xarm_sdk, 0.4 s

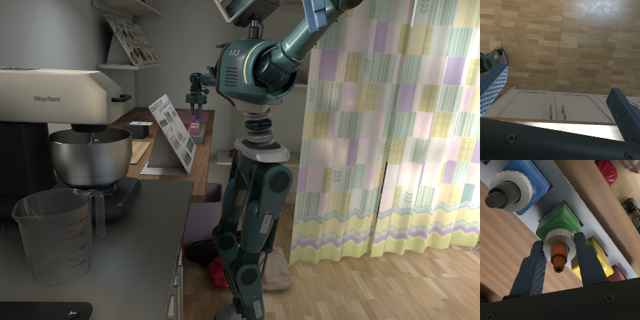R 83 -664 968, 0 0 -100, -73 69 0, 32. L 143 608 1383, -29 13 -95, 42 91 0, 110. Base. Camera 533 1240 1321, -34 -89 -30, -94 34 5
right.set_servo_cartesian([82.8, -663.5, 968.3, -179.9, 0.1, -133.5])
right.set_gripper_position(244)
left.set_servo_cartesian([143.3, 607.7, 1382.8, -180.0, -18.4, 155.2])
left.set_gripper_position(850)
base.move(0.0, 0.0, 0.0)

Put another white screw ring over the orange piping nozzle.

right.set_servo_cartesian([82.8, -665.1, 967.6, -179.8, 0.4, -185.5])
right.set_gripper_position(170)
left.set_servo_cartesian([143.4, 607.7, 1382.6, -180.0, -18.4, 155.2])
